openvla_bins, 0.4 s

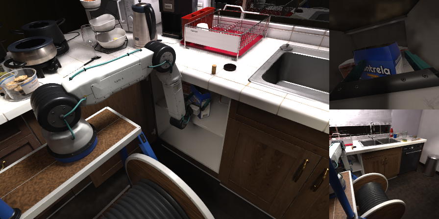R 221 -75 1248, 63 -63 46, 76 37 -54, 110. Camera 1410, -7 -78 -63

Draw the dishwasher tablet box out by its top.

131 130 124 126 106 110 255
